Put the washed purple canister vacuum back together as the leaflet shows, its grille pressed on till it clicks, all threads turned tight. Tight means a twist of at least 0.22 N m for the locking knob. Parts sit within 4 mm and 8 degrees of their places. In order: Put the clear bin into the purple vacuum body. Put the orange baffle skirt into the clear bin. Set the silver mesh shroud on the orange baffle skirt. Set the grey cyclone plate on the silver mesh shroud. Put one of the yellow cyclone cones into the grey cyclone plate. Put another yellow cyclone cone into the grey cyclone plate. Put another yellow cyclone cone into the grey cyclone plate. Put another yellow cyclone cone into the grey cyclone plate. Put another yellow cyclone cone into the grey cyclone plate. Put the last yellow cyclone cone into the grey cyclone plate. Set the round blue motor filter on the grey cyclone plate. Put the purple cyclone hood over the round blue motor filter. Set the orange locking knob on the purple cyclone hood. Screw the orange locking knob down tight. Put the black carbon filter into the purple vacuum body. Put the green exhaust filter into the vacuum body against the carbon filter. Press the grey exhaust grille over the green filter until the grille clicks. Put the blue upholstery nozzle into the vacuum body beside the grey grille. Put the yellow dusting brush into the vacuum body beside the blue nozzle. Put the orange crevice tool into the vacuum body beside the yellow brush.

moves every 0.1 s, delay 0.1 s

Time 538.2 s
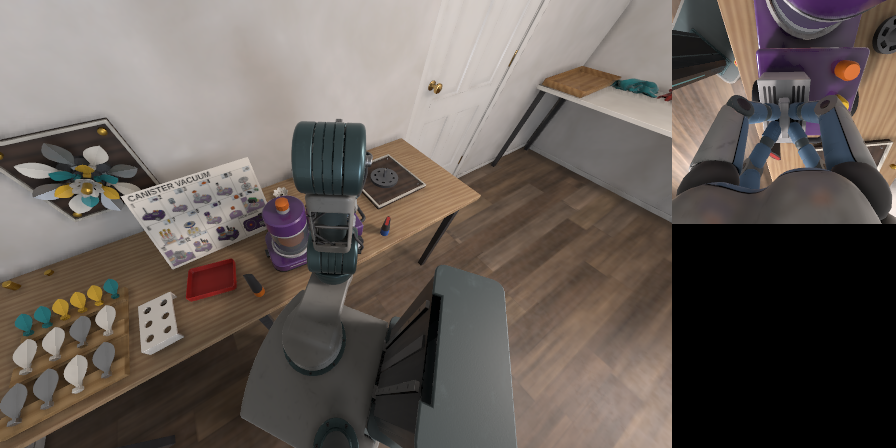C552 R502648382500600500536500593019t500482655i519500656m500520656r483500656e498548319 E431552

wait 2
R500499501t500511495i482500491m500483491r518500491
R500500501t500501500i500500499m500501500r500500499
Rt500498500i502500500m500502500r498500500
R500498501t500496500i504500500m500504500r496500500
R502492501t500489500i510500500m500510500r488500500
R507485502t500486500i513500500m500513500r485500500
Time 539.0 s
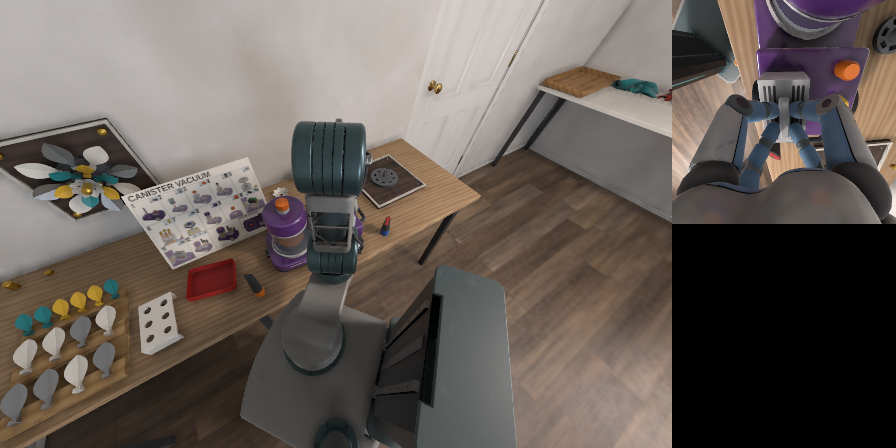C552 R502648382500600500536500593027t500478656i523500657m500524656r478500657e498548318 E431552

R521482505500496500500t500489501i509500501m500509501
R537482510500491500500t500496501m500504501r495500501
R548489513500480500500
R552499514500471500500
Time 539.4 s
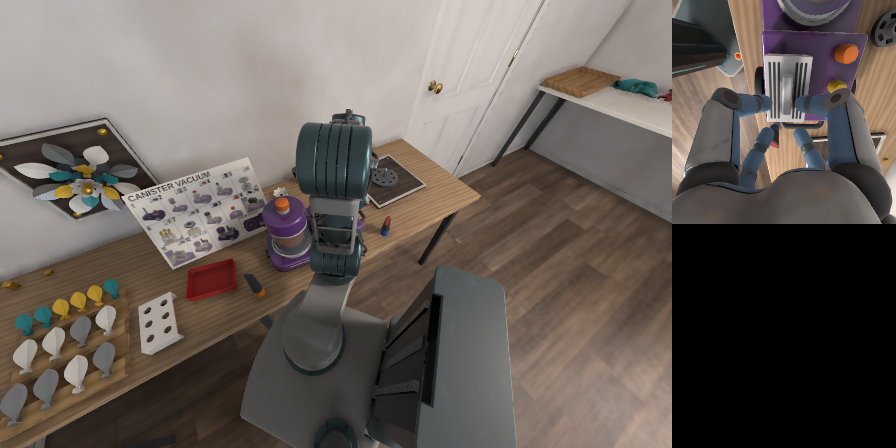C552 R513640385500600500527500596049t500466657i534500657m500534657r466500657e503548320 E431552

R552510514500466500500
R552519514500465500500
R550530513500468499500
R546538512501473499500
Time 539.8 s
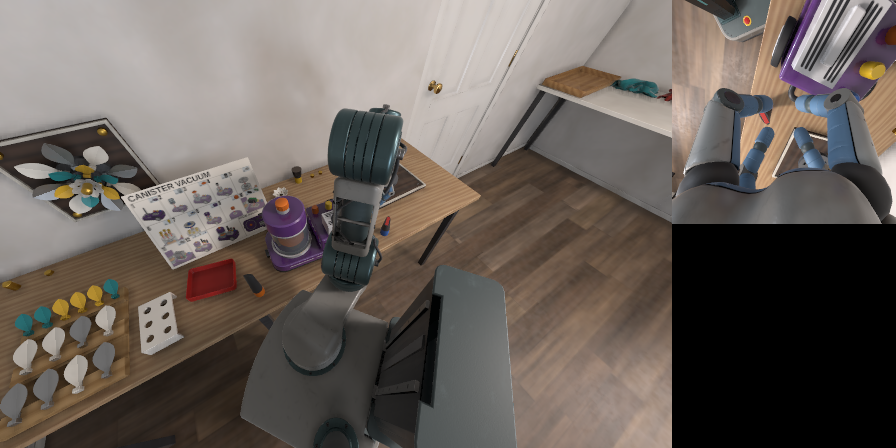C552 R535645391499600499479500598048t500467657i534500658m500534657r466500658e516550332 E431552

R539539511501483499500
R532535508501492499500
R519527505
R507520503
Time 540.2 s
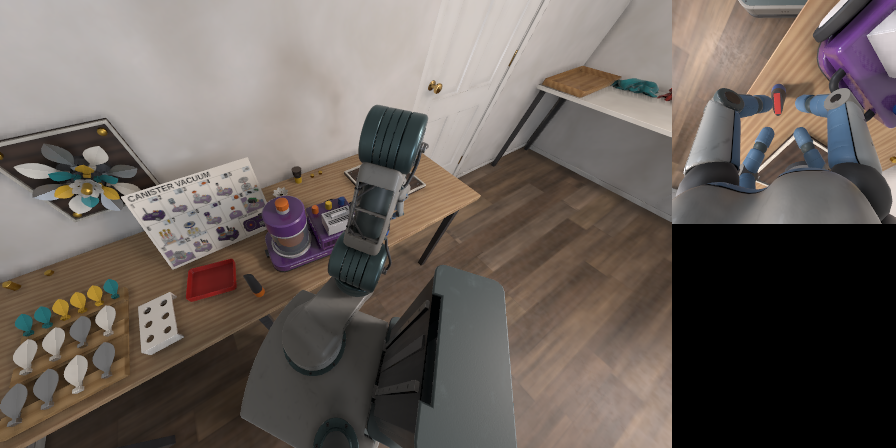C552 R550661395499600499459500591048t500467657i534500658m500534657r466500658e526555342 E431552

R501512501
hold
hold
R499500500
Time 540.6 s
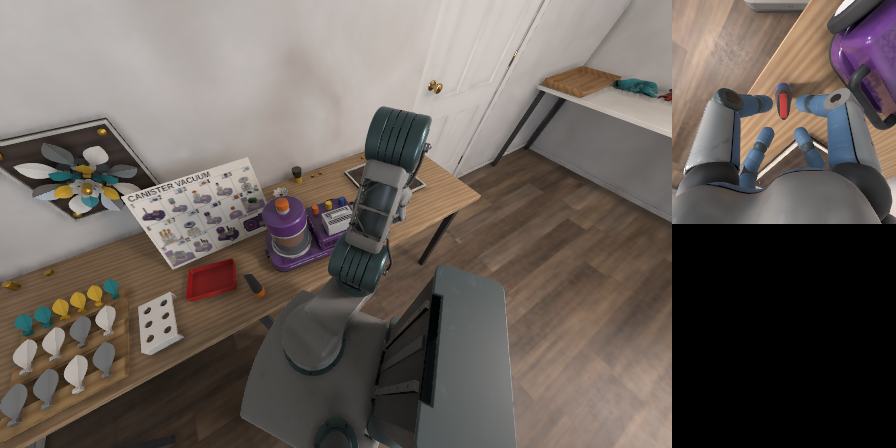C552 R551665395500600500459500591048t500467657i534500658m500534657r466500658e527556344 E431552

hold
hold
R500507499
R500515499500499500500
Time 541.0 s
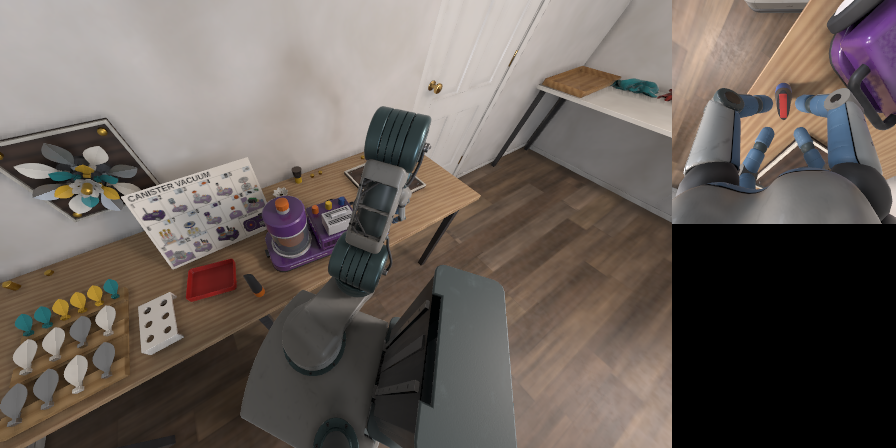C552 R551665395500600500459500591048t500467657i534500658m500534657r466500658e527556344 E431552

R500523500
R500526500500499500500
R499522499500499500500
R499514499
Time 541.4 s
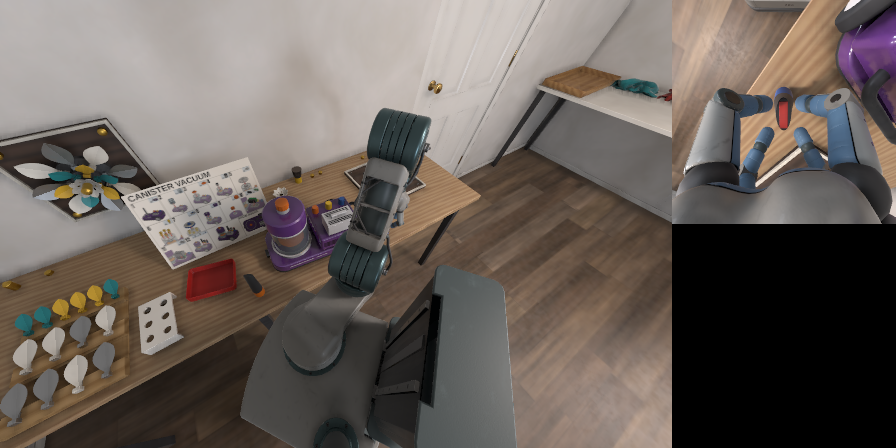C552 R551675395500600500457500590048t500467657i534500658m500534657r466500658e529560349 E431552

R500507500
R500502500
hold
hold
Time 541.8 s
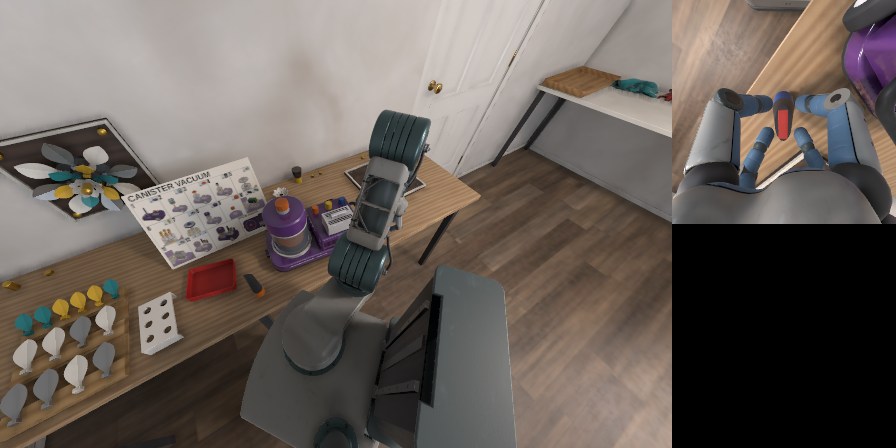C552 R551678395500600500457500590048t500467657i534500658m500534657r466500658e529560350 E431552

Rt500505500i495500500m500496500r505500500
hold
Rt500505500i495500500m500495500r506500500
Rt500505500i495500500m500495500r506500500
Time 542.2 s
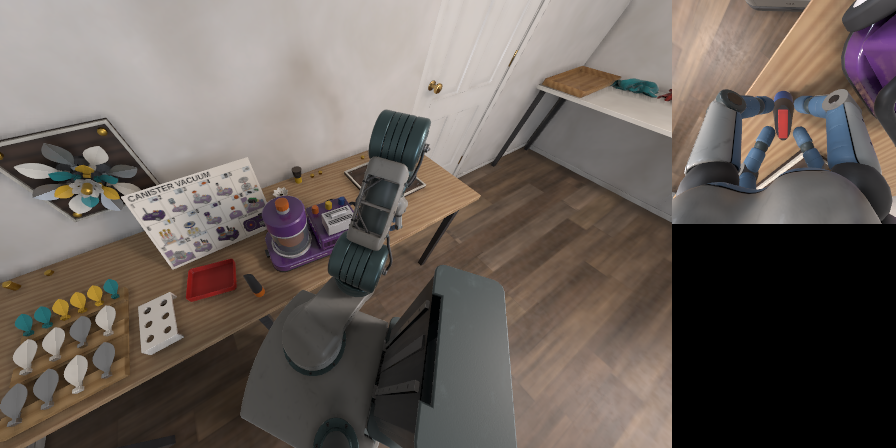C552 R551678395500600500457500590041t500471657i530500658m500531657r470500658e529560350 E431552

Rt500505500i495500500m500496500r505500500
Rt500505500i495500500m500495500r506500500
Rt500502500i498500500m500495500r506500500
Rt500502499i496500498m500497499r504500498
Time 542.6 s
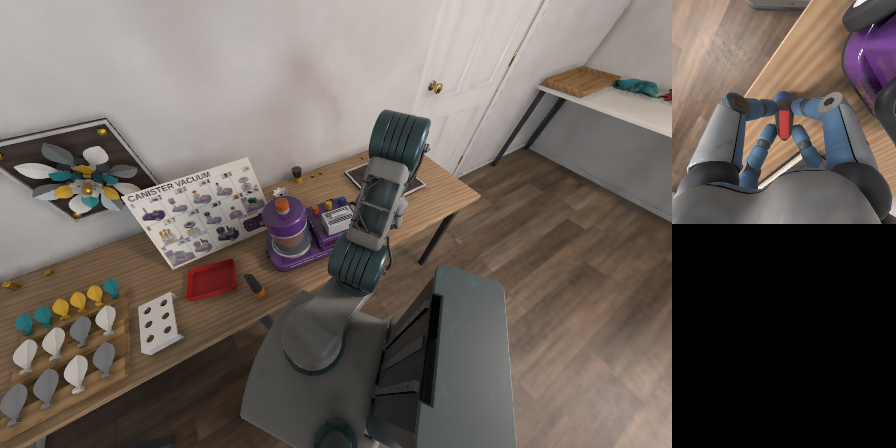C552 R551678395500600500457500590032t500475658i526500658m500527658r475500658e529560350 E431552

Rt500507497i489500495m500491496r510500495
Rt500511495i482500492m500484493r516500492
R500499500t500512494i481500491m500482491r519500490
R500492500t500511495r518500491
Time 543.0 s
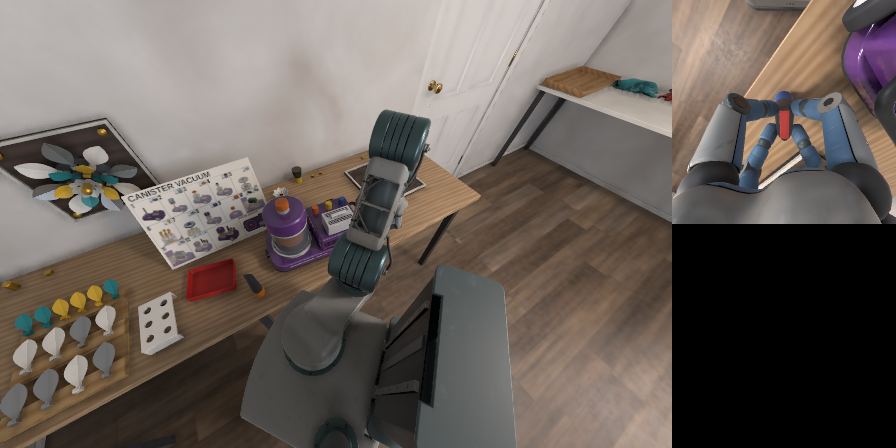C552 R551678395500600500457500590029t500477657i525500657m500525657r476500657e529560350 E431552

R498483501
R494470501e493489483
R490458503
R483449505500497500500
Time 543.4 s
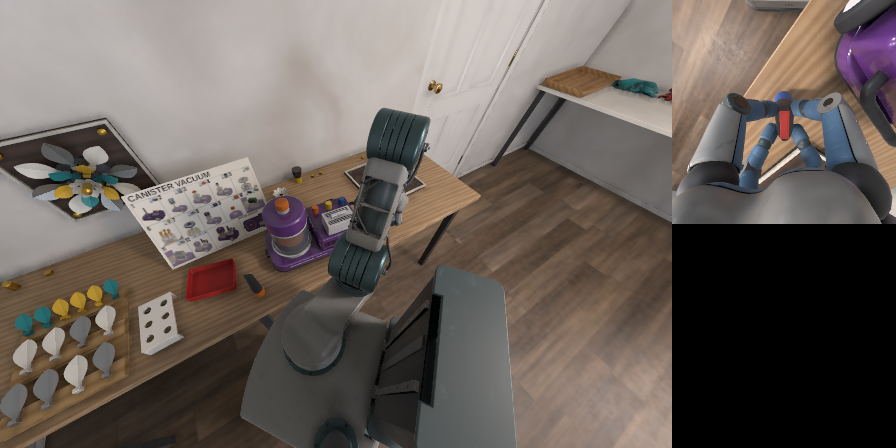C552 R550668395500600500457500590029t500477657i524500657m500525657r477500657e526556343 E431552

R474446508500493500500
R466447511500486500500
R462451512499479501500
R457461514499472501500
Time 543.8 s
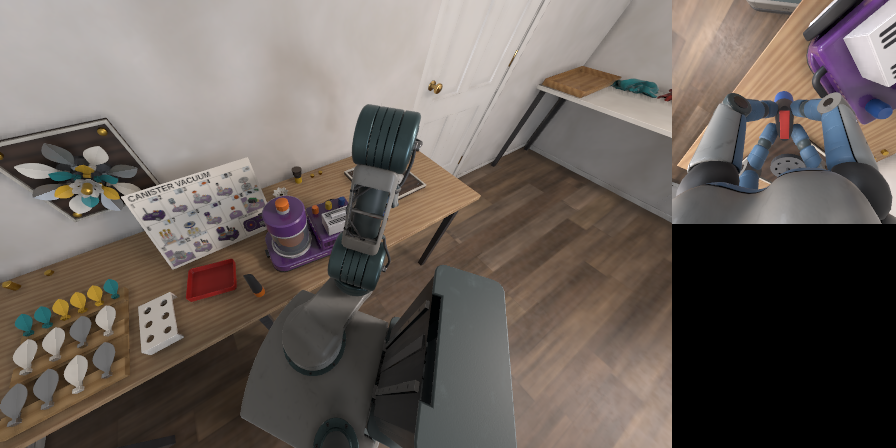C552 R538646399501600501445500583029t500477657i524500657m500525657r477500657e517551336 E431552

R453472515499468500500
R450482515500466500500
R450490515500468500500
R455496514500477500500
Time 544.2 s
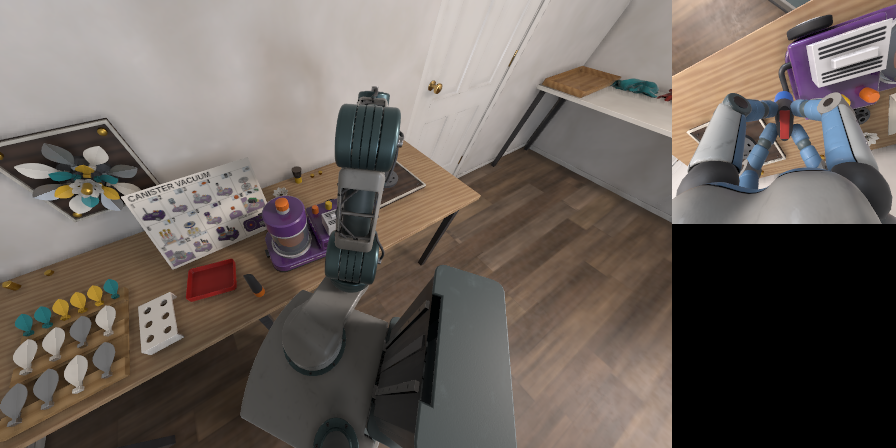C552 R519635405500600500414500550029t500477657i524500657m500525657r477500657e509550336 E431552

R461499512500487501500
R475504508500495501500
R488508503
R496508501500500500500
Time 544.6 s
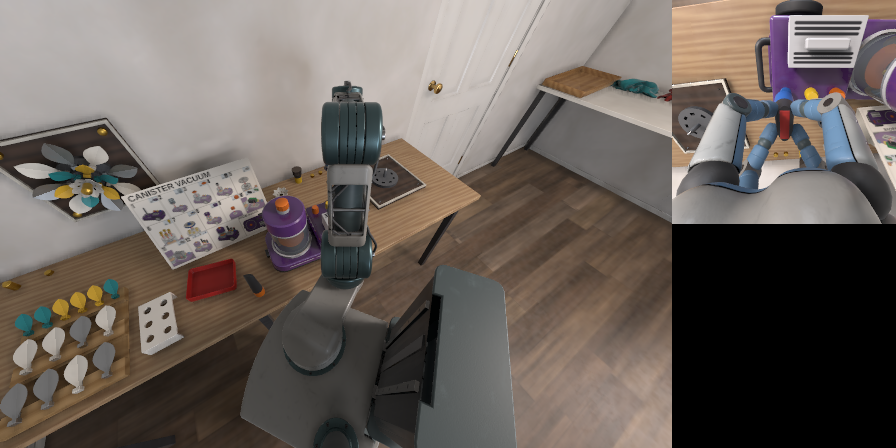C552 R505636409500600500406500535029t500477657i524500657m500525657r477500657e505551340 E431552

R499504500
hold
hold
hold
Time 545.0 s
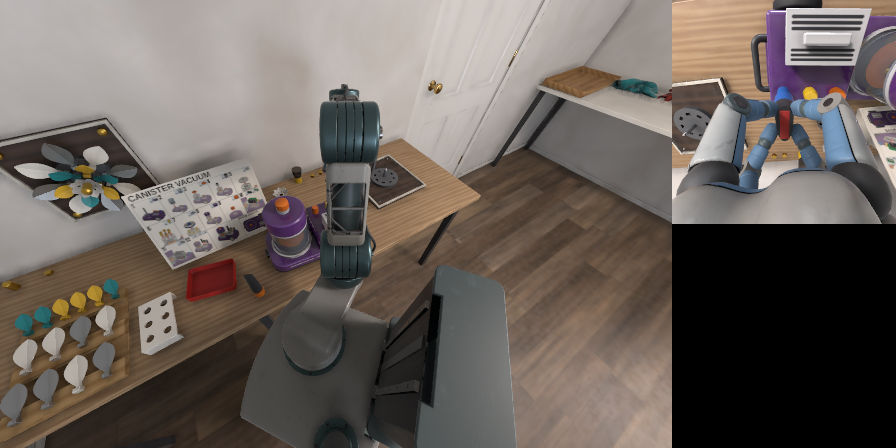C552 R504638409500600500406500535029t500477657i524500657m500525657r477500657e505551340 E431552

R500500500
R500502500
R501506500500501500500
R501510500
R501514500e505502504
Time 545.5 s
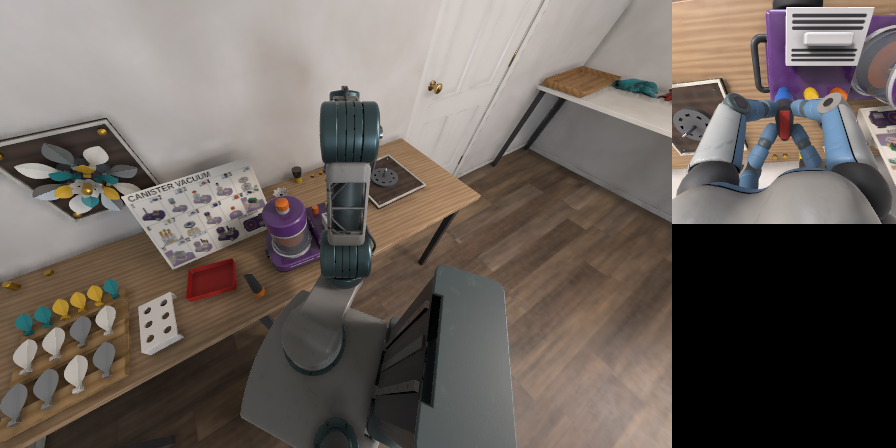C552 R505640409500600500406500535029t500477657i524500657m500525657r477500657e505551341 E431552

R500516500
R501515499
R500511500
hold
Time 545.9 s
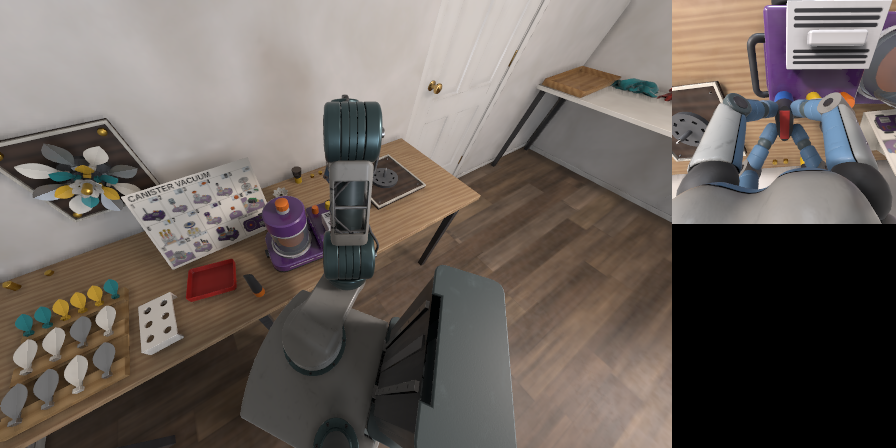C552 R505646409500600500407500535029t500477657i524500657m500525657r477500657e506552343 E431552

hold
hold
R500500500t500508497i486500494m501487494r513500494
R500501500t500503499i495500498m500495498r505500498
Rt500499500i501500500m500501500r499500500
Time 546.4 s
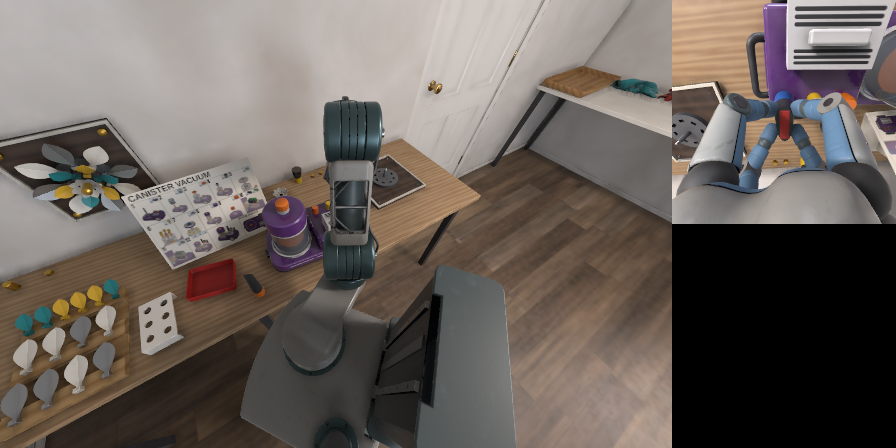C552 R505647409500600500407500535030t500477657i525500657m500525657r476500657e506552343 E431552

R500498500t500497500i503500500m500503500r497500500
R499491500t500495500i505500500m500505500r495500500
R500482500t500485500i514500500m500514500r485500500
R500467500m500511500r487500500
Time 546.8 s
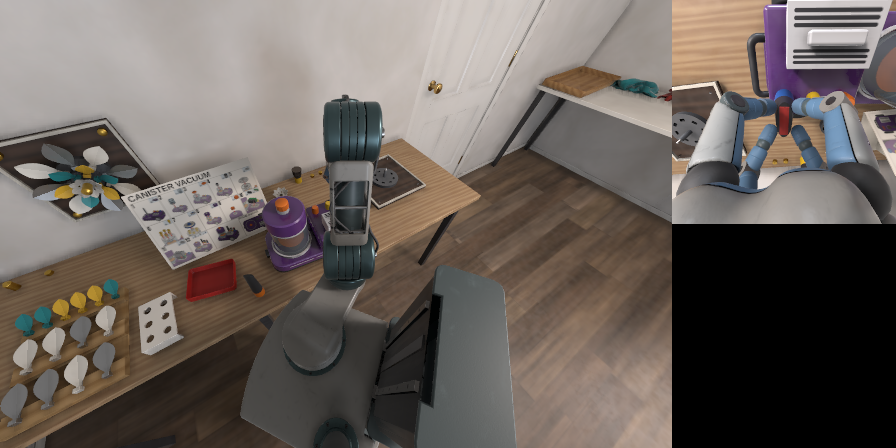C552 R505643409500600500406500535043t500470657i531500657m500531657r470500658e506552342 E431552

R500456500t500491500i508500500
R500451500t500498500
R499453500r499500500
R500464500
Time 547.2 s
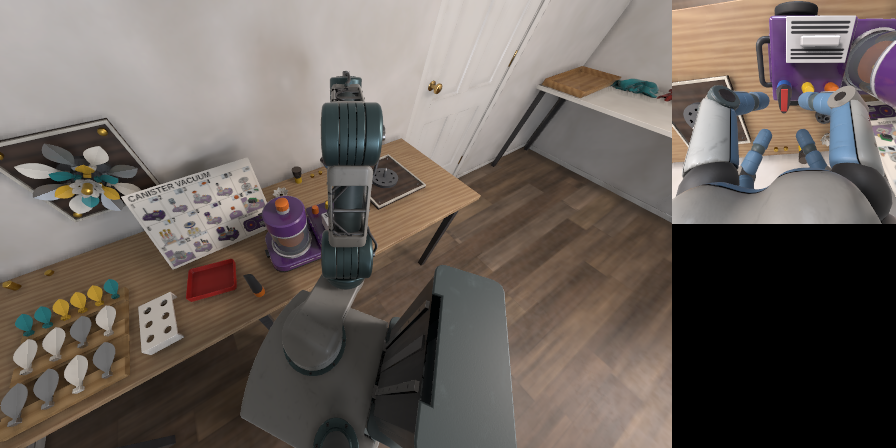C552 R505624409500600501406500535059t500461657i539500658m500539657r461500658e505550337 E431552

R500477500
R500490500
hold
R500500500
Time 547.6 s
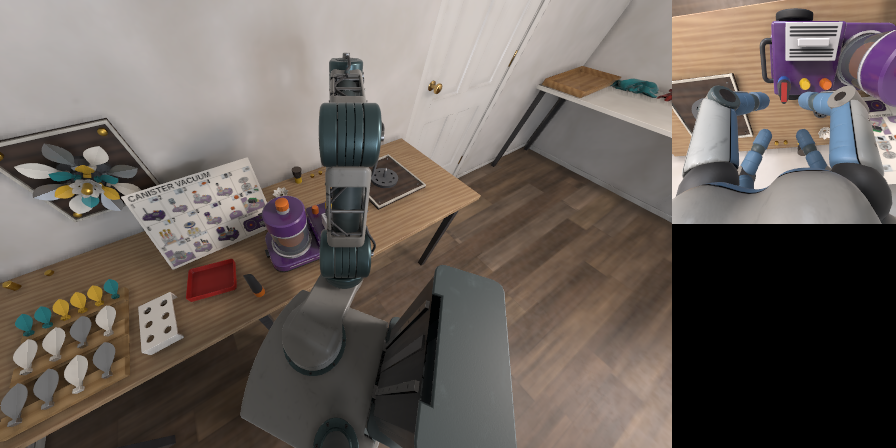C552 R505618409500600500407500535059t500461657i539500658m500539657r461500658e505550337 E431552

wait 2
B498500504
B495500511
B491500520
B487500528
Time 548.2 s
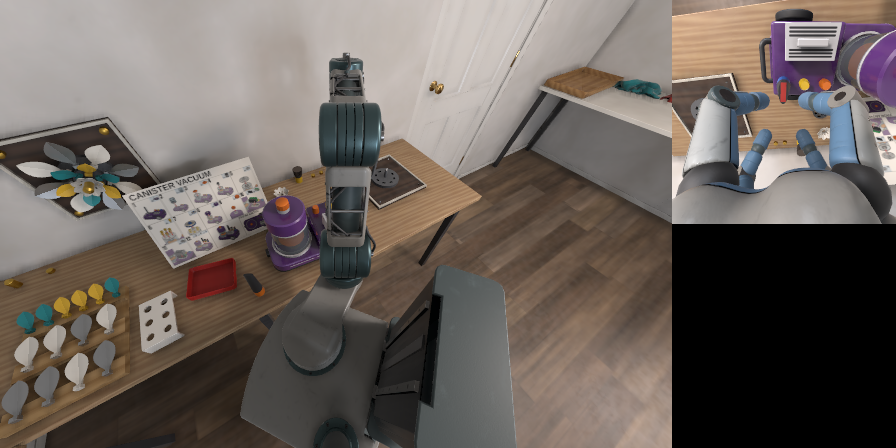C552 R505618409500600500407500535059t500461657i539500658m500539657r461500658e505550337 E431552

R499500500 B483499536
B480499543
B476499549
B473499554
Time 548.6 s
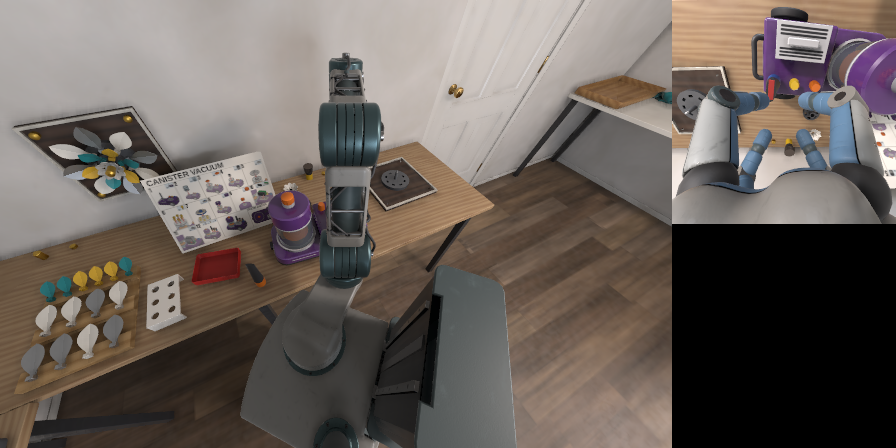C552 R505618409500600500407500535059t500461657i539500658m500539657r461500658e505550337 E431552

B471498561
R499500500 B469498566
B466498570
B464498573
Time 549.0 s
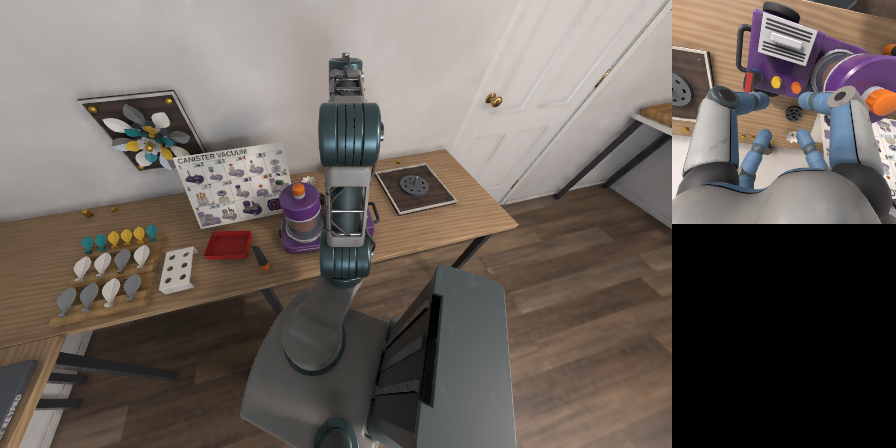C552 R504618409500600500406500535059t500461657i539500658m500539657r461500658e505550336 E431552

B463497578
B462497580
B461497581
B460497581
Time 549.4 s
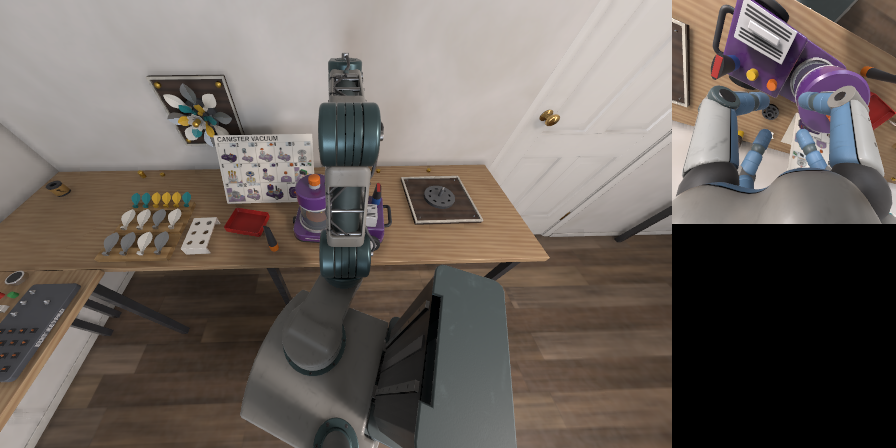C552 R504618409500600500407500535059t500461657i539500658m500539657r461500658e505550336 E431552

B460497583
B460497582
B461497580
B462497577
